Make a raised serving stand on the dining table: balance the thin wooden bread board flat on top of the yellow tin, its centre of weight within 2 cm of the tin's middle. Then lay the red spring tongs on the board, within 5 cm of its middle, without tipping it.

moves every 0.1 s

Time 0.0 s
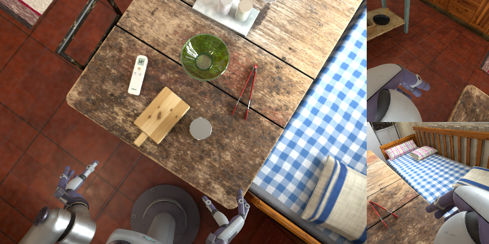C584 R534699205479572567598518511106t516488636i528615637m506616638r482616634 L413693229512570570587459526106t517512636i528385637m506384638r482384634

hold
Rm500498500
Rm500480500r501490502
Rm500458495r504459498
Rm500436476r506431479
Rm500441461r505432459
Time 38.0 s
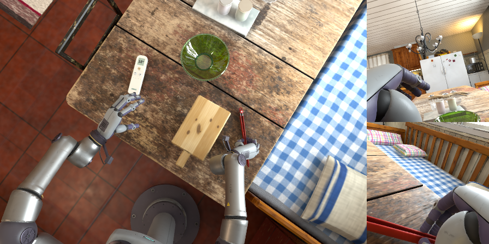C584 R569766254508593536600491499008t517545631i524567635m505571634r485582633 L455711280568563538479567428106t517513636i528385637m506384638r482384634

Rt501510497i499485496m500493499r500496500
R500498500t502506499i499487497m500493500
R500495500t502505499i499489497r500498500
R500490500t502508498m500494499r500498500
R500483500t502511497i499490497r500498500
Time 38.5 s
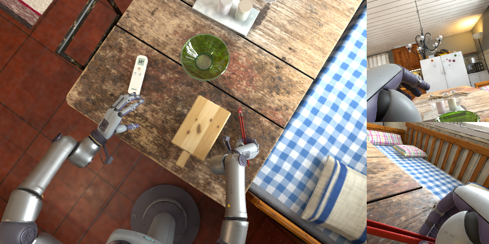C584 R569763254508593536600491499007t516541634i524563636m505566636r486577633 L455711280568563538479567428106t517513636i528385637m506384638r482384634

R500476500t502512496i499490497m500495499r500498500
R499470500t502516494i499488496m500494498r500497500
R498465500t503519492i499486494m500493497
R498460500t503522491i499485494m500492497r500496499
R497457500m500492496
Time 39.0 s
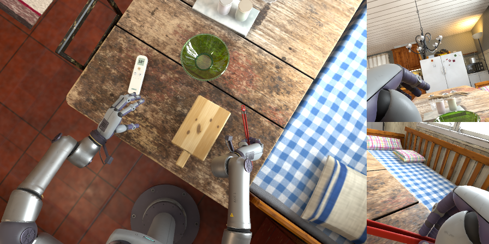C584 R569745254509593536600491499006t516542634i523563636m505566636r486573633 L455711280568563538479567428106t517513636i528385637m506384638r482384634

R492456501t503523491i499483493m500490496r500497500
R486456501i499482493r500498500
R481459502m500489495r500498500
R478464503t503524490m500489495r500498500
R484476502
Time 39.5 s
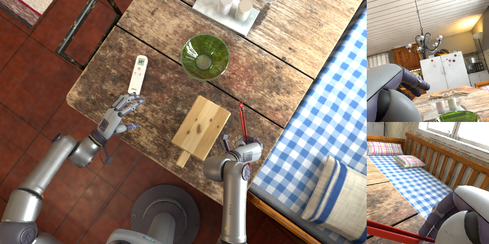C584 R560723255509593536600491499006t516542635i523562637m505565636r487569632 L455711280568563538479567428106t517513636i528385637m506384638r482384634

R492486501
R497494501i499482492m500488494r500498500
R499499500
hold
Rr500498500
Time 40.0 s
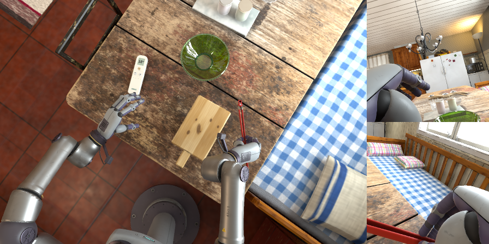C584 R558721255509593536600491499006t516541635i523562637m506564636r487568633 L455711280568563538479567428106t517513636i528385637m506384638r482384634

R498500500
R491500501
R481501503m500488494r500498499
R468502506
R459503507500499500500
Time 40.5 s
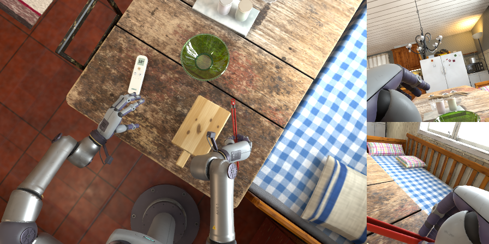C584 R548722256508593536600491500006t517541635i523562637m505564636r487566632 L455711280568563538479567428106t517513636i528385637m506384638r482384634

R456504507
R458505507500498500500
R461507507
R464508506500499500500
R466509506500499500500m500488493
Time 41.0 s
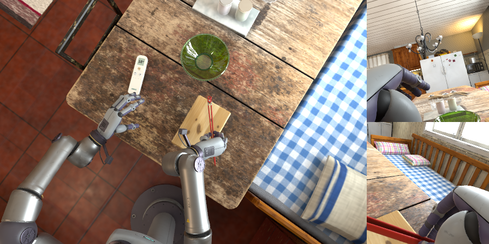C584 R526725259508593536600491502006t517541635i523562637m506564636r487566632 L455711280568563538479567428106t517513636i528385637m505384638r482384634

R470510505500499500500
R477512504
R485513503
R492513502500499500500
R497510500
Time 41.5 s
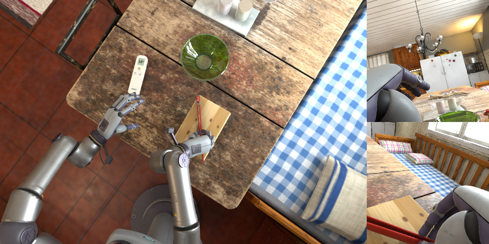C584 R516732261507593536599491503005t517541635i523562637m506563636r487566632 L455711280568563538479567428106t517513636i528385637m505384638r482384634

R500507500t502524490i499483493m500487493r500500501
R500504500
R500502500t501524490r500499500
Rr500497499
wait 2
R500501500t501515495i499490496m500492496r500499500
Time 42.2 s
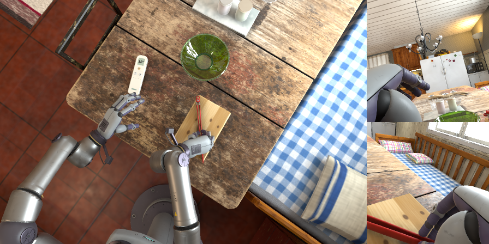C584 R516733261507593537600491504005t517541635i523562637m505563636r487565632 L455711280568563538479567428106t517513636i528385637m506384638r482384634

R500500500t500503499i500498499m500499499r500501500
Rt500499500i500501500m500501500
Rt500499500i500502500m500502500r500502500
Rt500499500i500502500m500502500r500503500
R500500500t500499500i500502500m500502500r500503500
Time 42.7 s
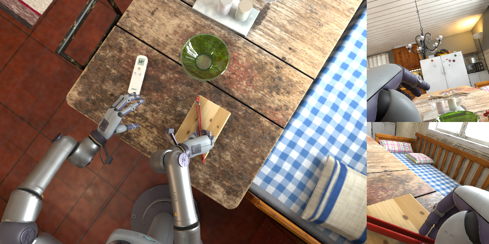C584 R517733261507593537599491504013t517537636i524566638m505567636r487568633 L455711280568563538479567428106t517513636i528385637m506384638r482384634

Rt500493500i501508500m500507500r499506500
Rt500485500i501516500m500515500r499512500
Rt500478500i502521499m500517500r498519500
Rt500475499i502523499m500523500r498524499
Rt501473498i502517500m500524499r498521499
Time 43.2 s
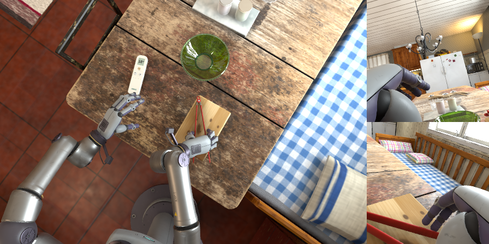C584 R516733261507593536600491504058t517514636i526589637m505588637r485590633 L455711280568563538479567428106t517513636i528385637m506384638r482384634

Rt500487500i501509501m500512501r499512500
Rt500499501m500502501r500502501
Rt499506501r500497501
R500496499
R500490497m500499500r500498500
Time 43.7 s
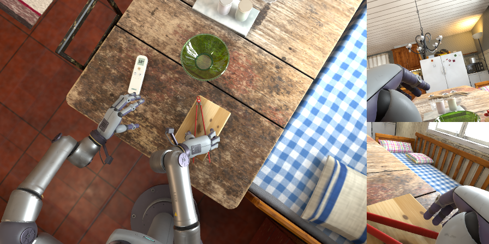C584 R517732261507593536600491504078t516504637i527598638m506599638r484599634 L455711280568563538479567428106t517513636i528385637m505384638r482384634

R500482495
R500478493
R504478484
R508481474
R512483464
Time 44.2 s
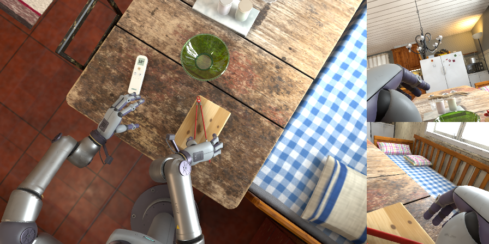C584 R519722253507593537599491504077t516505636i527598638m506598638r484598634 L455711280568563538479567428106t517513636i528385637m506384638r482384634

R514486458
R516487456
R516487456
R516487456
R516487456
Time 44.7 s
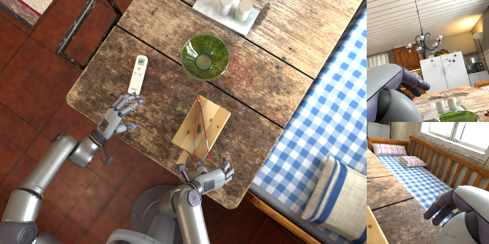C584 R527714230507592537600491504077t516505636i527598638m505598638r484598634 L455711280568563538479567428106t517513636i528385637m505384638r482384634

R516487458
R515488458
R512491467
R508494478
R504497490
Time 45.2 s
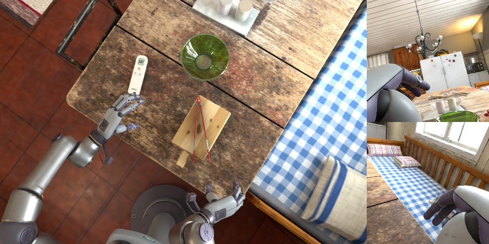C584 R535708211507593537600491504077t516505636i527598638m505598638r484598634 L455711280568563538479567428106t517513636i528385637m506384638r482384634

hold
R500500500
hold
R500500500
hold
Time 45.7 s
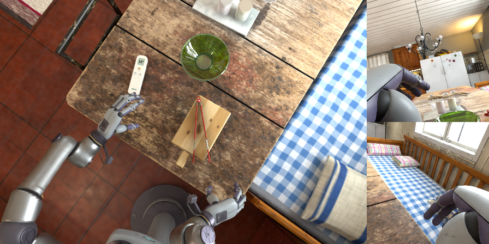C584 R535708210507593536600491504077t516505636i527598638m505598638r484598634 L455711280568563538479567428106t517513636i528385637m506384638r482384634

hold
hold
hold
hold
hold
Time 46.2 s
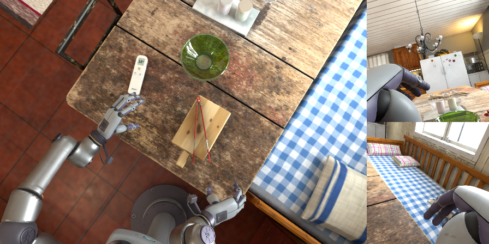C584 R535708210507593536600491504077t516505636i527598638m505598638r484598634 L455711280568563538479567428106t517513636i528385637m506384638r482384634

done
